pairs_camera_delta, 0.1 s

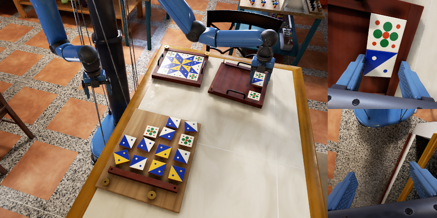R -312 -76 1104, -1 67 74, 98 -16 15, 94. L 469 -141 1121, 12 71 70, 90 22 -37, 61. Base. Camera 1793, 1 -67 -74

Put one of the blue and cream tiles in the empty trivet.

R: position x=-1 y=+0 z=+0 | L: position x=-2 y=-5 z=-4 rotation rx=+0.5 ry=-0.4 rz=+0.3 grip=-1 | base forward=+0 left=+0 turn_left=+0.0
